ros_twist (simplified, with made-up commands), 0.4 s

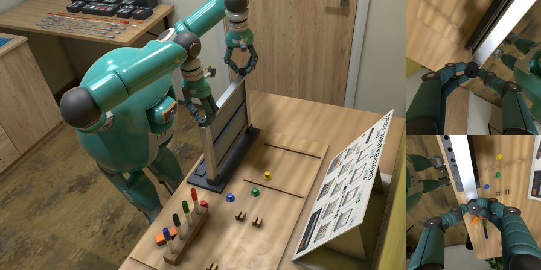R 399 -121 304, 2 1 -100, 99 -15 2, 16, tips 0 -17 145, 12 14 146, -12 18 147. L 395 161 303, -1 1 -100, -84 -54 0, 17, tips 0 16 145, 12 -20 147, -12 -15 146. Base. Camera 901 -824 980, -45 61 -65, 86 48 -14

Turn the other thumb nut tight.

right_twist: {linear: {x: 0.002, y: -0.003, z: 0.002}, angular: {x: 0.00, y: 0.00, z: 0.33}}
right_gripper: {position: 0.026}
right_thumb: {thumb_x: 0.000, thumb_y: -0.032, thumb_z: 0.009}
right_index: {index_x: 0.000, index_y: 0.028, index_z: 0.006}
right_middle: {middle_x: 0.000, middle_y: 0.032, middle_z: 0.006}
left_twist: {linear: {x: 0.002, y: -0.001, z: 0.002}, angular: {x: 0.02, y: 0.01, z: 0.34}}
left_gripper: {position: 0.026}
left_thumb: {thumb_x: 0.000, thumb_y: 0.029, thumb_z: 0.009}
left_index: {index_x: 0.000, index_y: -0.032, index_z: 0.006}
left_middle: {middle_x: 0.000, middle_y: -0.027, middle_z: 0.006}
cmd_vel: {linear: {x: 0.000, y: 0.000}, angular: {z: 0.000}}
